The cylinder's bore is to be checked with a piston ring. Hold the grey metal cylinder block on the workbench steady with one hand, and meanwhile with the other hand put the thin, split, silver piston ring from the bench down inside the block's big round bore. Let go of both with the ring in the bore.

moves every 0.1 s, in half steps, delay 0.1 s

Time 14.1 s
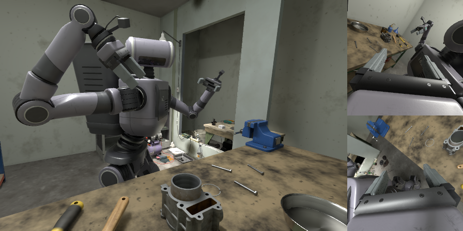C510 R477499388565573522495532405094e404521372 L552500493456507411417460538094e542552573

hold
R505506491499502502500
R514518478497508503500
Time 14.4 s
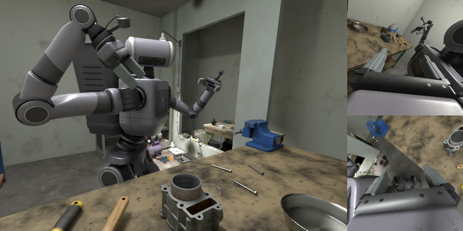C510 R478499388565573521495532405094e404521372 L552500493456507411417460538094e542552573

R528534458495514506500
R539546441492520506500
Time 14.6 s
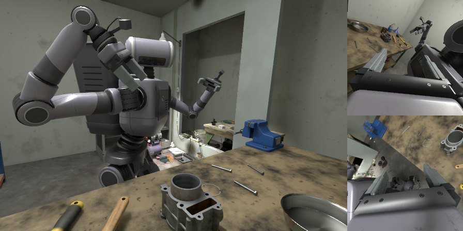C510 R480502385565574518491531405094e404522372 L552500493456507411417460538094e542552573

R545554431491524508500
R546558427489526509500
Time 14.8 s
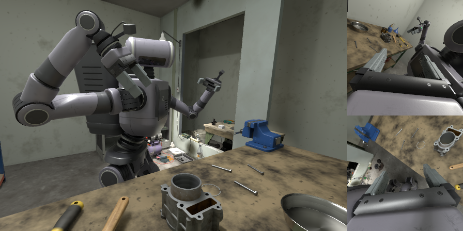C510 R484507378564576511483528405094e404522373 L552500493456507411417460538094e542552573

R548558425488528511500
R548558425488528511500
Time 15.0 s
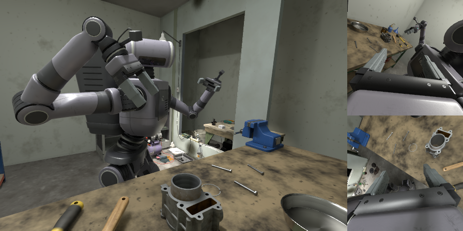C510 R490515368560580500470522407094e404520373 L552500493456507411417460538094e542552573

R548558425489526509500
R548558425488526508500
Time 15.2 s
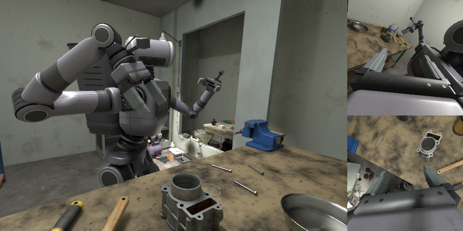C510 R494520363558581493463518409094e404519372 L552500493456507411417460538094e542552573

R546556424488528508500
R546556424489528509500e533482470
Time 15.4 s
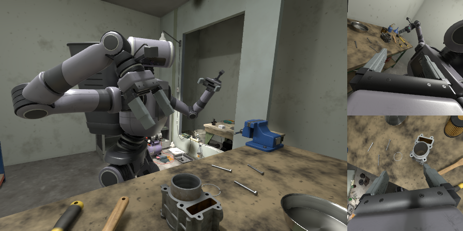C510 R499526355554583485454513412094e406517371 L552500493456507411417460538094e542552573

R546556427489528509500
R546554427489526509500
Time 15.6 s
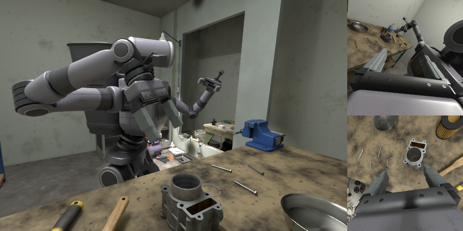C510 R505533345548584475443507418094e411514366 L552500493456507411417460538094e542552573

R539546439491522508500
R527534455493516505500
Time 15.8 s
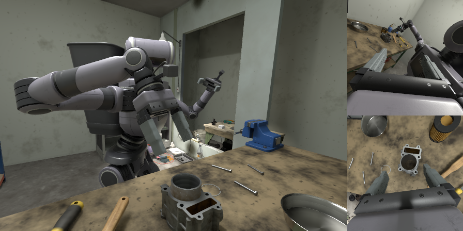C510 R509539338543585468437503423094e416512363 L552500493456507411417460538094e542552573

R516520472495510503500
R509508486497506500500
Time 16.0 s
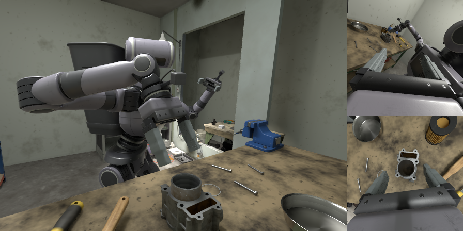C510 R511541335540585465434501425094e419511361 L552500493456507411417460538094e542552573

R504502495
hold
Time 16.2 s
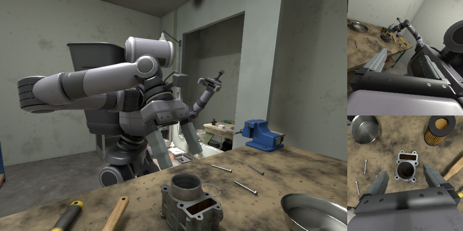C510 R512541334540585464433500426094e419511361 L552500493456507411417460538094e542552573

hold
R507514495
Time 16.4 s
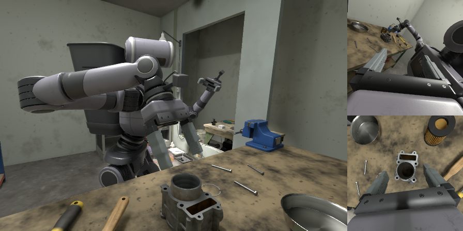C510 R512541334540585464433500426094e419511361 L552500493456507411417460538094e542552573

R513528490
R519548487
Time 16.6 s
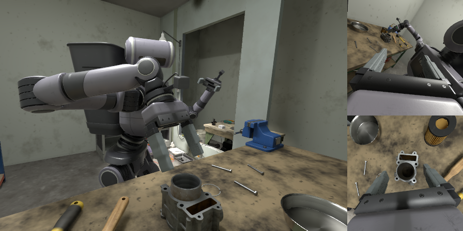C510 R513544333540584464433500426094e420511360 L552500493456506411417460538094e542552573

R519558487
R513554490
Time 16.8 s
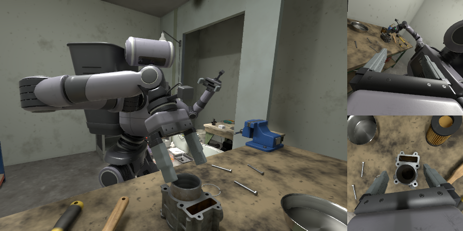C510 R515549332540585464433500426094e421511360 L552500493456507411417460538094e542552573

R508538494
R503520497
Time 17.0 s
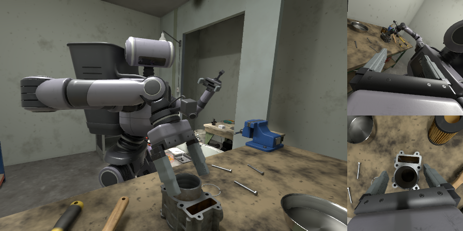C510 R516554331540585464433500426094e422511360 L552500493456507411417460538094e542552573

hold
hold
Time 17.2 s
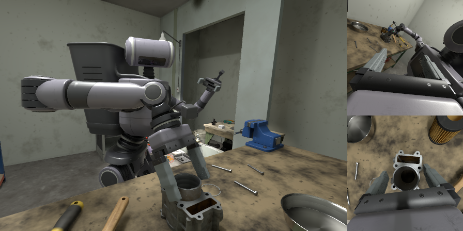C510 R516556331540584464433500426094e422511359 L552500493456507411417460538094e542552573

R500500500500500500460
R500500500500500500460
R500500500500500500460
hold
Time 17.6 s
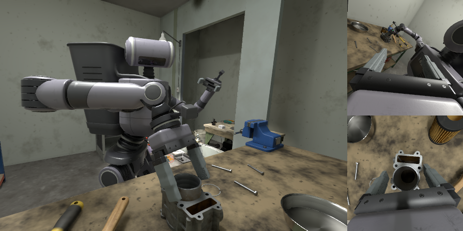C510 R516556331540584464433500426094e422511359 L552500493456507411417460538094e542552573

hold
R500500500500500500460
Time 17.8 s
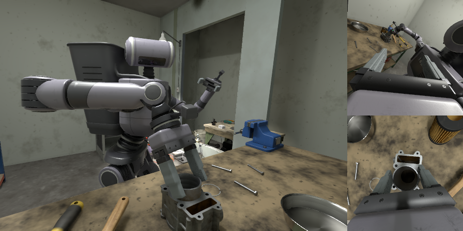C510 R516556331540584464433500426065e422511359 L552500493456506411417460538094e542552573

R500500500500500500490
R500500500500500500490
R500500500500500500490
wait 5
R500482500
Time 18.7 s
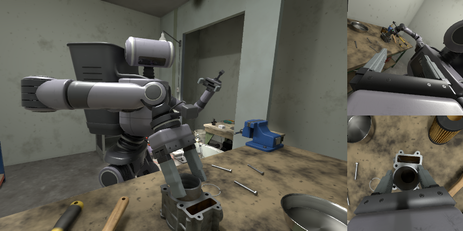C510 R516556331540584464433500426065e422511359 L552500493456507411417460538094e542552573

R502466504
R518452523498494499500
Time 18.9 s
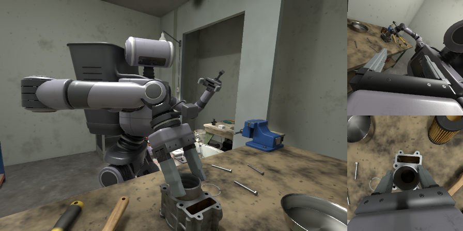C510 R516555331539585464433500426065e422511359 L552500493456507411417460538094e542552573

R534448550498488499500
R553462571498482499500
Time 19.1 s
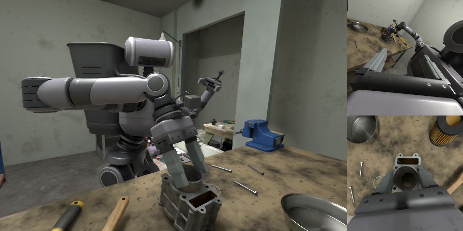C510 R518550334540585465435499424065e423511359 L552500493456507411417460538094e542552573

R564482583498480499500
R566494590498478499500
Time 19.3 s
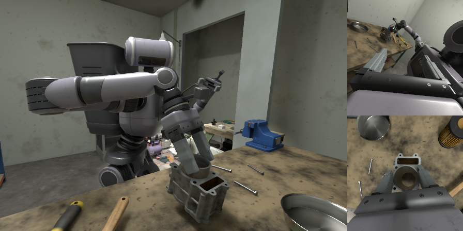C510 R524547342542585468440500420065e428512356 L552500493456507411417460538094e542552572

R566494590501478498500
R564494588501478498500
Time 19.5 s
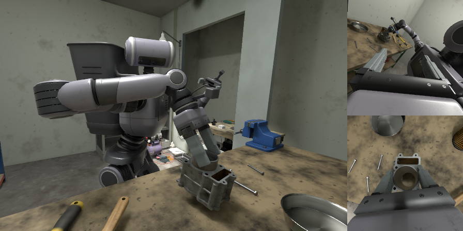C510 R532547351545585471447500415065e435513354 L552500493456507411417460538094e542552572

R566494590500476500500
R563494590500476500500
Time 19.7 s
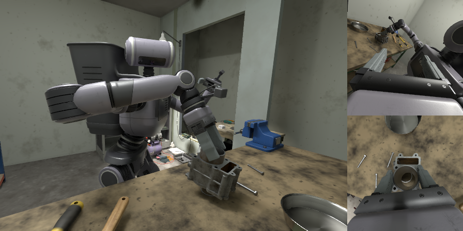C510 R539547361547585475454500411065e443515351 L552500493456507411417460538094e542552572

R564494588500476497500e592514494 L500502500
R564494588500478497500e594510501 L506512487501494496500
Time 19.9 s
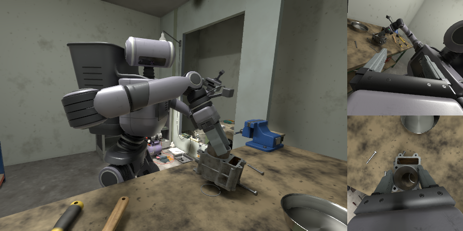C510 R547547373550585481464500407065e458518350 L552500493456507411417460538094e542552573

R564494588498478499500e597510509 L513526472503486490500
R563494590500478500500e601510517 L522542456504478485500
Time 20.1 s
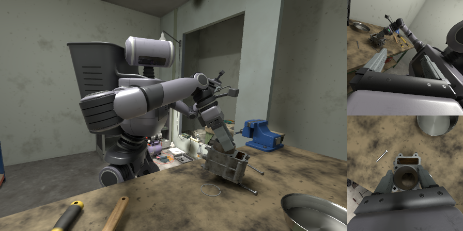C510 R555547382551585484471500404065e468519351 L554503490460509409414462534094e541553572

R564494588501478498500e597510524 L526550444507472482500
R563494590500476500500e595508530 L529554438507470482500
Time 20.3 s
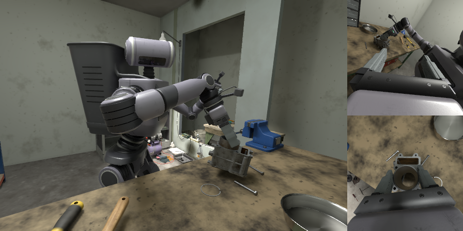C510 R560547389552585488477500403065e474520352 L556507486467512406410466527094e541553572

R564492588500476500500e591504535 L530554439507470480500
R563492590500478497500e586500541 L532554441507470480500e494514492
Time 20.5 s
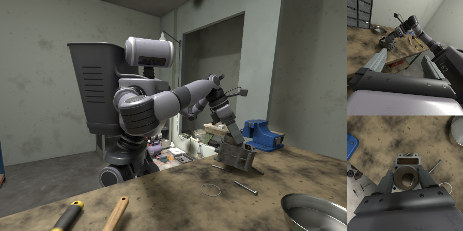C510 R567548399552585492486500401065e484521355 L559512479479517404406471516094e540555572

R563492590500478497500e582500548 L532554441508470481500
R563494590501478498500e577498552 L531552442508468481500e493510486
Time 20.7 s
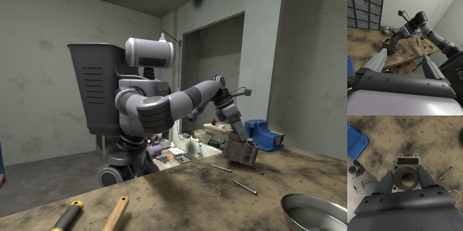C510 R574547408553585496493500400065e493522359 L563518473491520403403478505094e540557571

R558502583500480500500e570502551 L531556442507468480500e498520480
R542522556500486500500e543512536 L533556442505470481500e500522472
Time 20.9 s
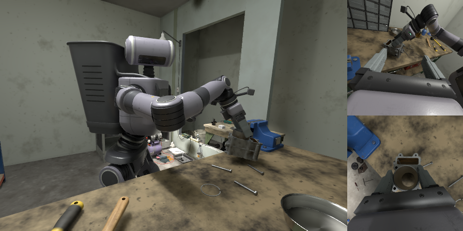C510 R581548418553585501501500400065e502521365 L566524466504524403401485493094e539557569

R521536531501492498500e517518517 L529548444505472481500
R502540507e502518504 L522542453506476484500
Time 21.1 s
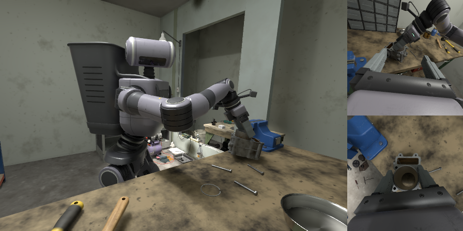C510 R585551423553585503506500400065e507522369 L569530460515525404402492482094e539559567

R497524500e495508496 L517530465505480488500
L511518483502488494500
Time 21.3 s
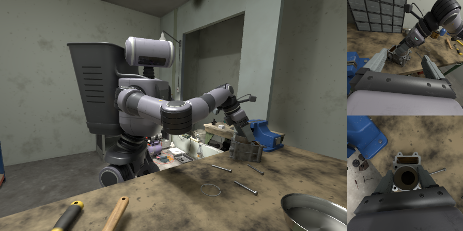C510 R585555424554584504507500400065e508525370 L571534455524526406403498474094e539561563

R498504499
hold
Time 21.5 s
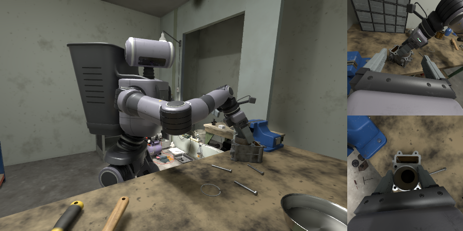C510 R585556424554584503507500400065e507525370 L572535454528526408404500471094e538563561

L500500500
R500504500502500501529
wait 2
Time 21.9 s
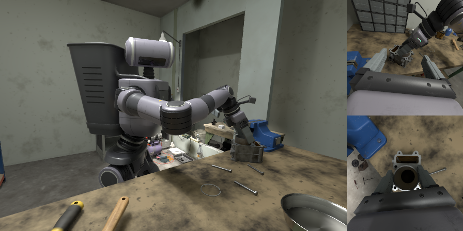C510 R585556424554584503506500400065e507525370 L572535454528526408404500471094e538563561

hold
hold
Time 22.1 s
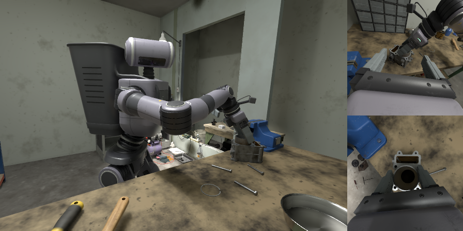C510 R585556424554584503506500400079e507525370 L572535454528526408404500471094e538563561

hold
hold
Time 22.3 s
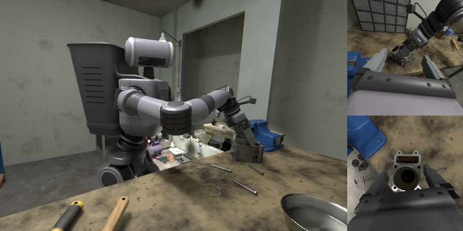C510 R585556424553584504506500400094e507525370 L572535454528526408404500471094e538563561

hold
R500486500
R497468497
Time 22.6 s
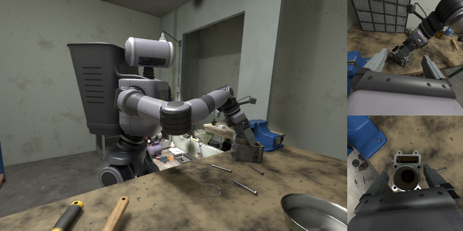C510 R585556424553585504506500400094e507525370 L572535454528526408404500471094e538563561

R487446484498508499500
R475440468498518499460
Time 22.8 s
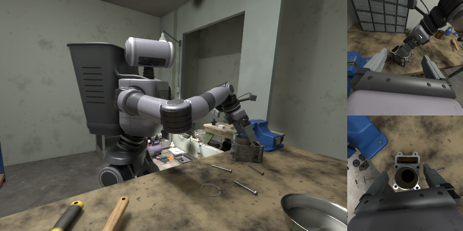C510 R584550422554584502504500400094e507523369 L572535454528526408404500471094e538563561

R460462451498526499460
R451496440498532499460
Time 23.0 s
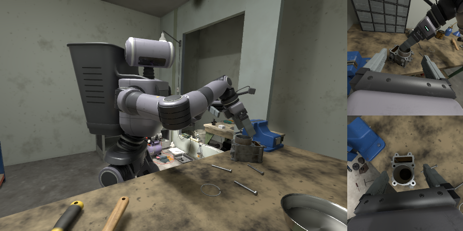C510 R581545419554584499498500400094e506521368 L572535454528526407404500471094e538563561

R448518435498536499500
R448528435498536499460
